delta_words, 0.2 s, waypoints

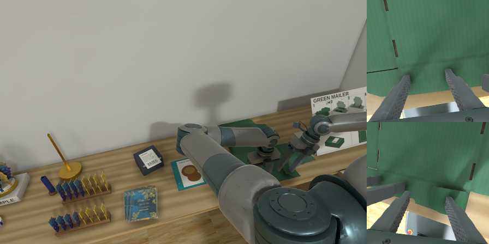R 415 822 670, -41 91 -9, 89 41 19, 70. L 290 851 644, 0 100 0, 98 0 21, 70. Base. Camera 1645, -5 60 80, 100 8 0

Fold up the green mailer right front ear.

R up 5 tipaway 0 open 1 L down 12 tipaway 0 B500500500
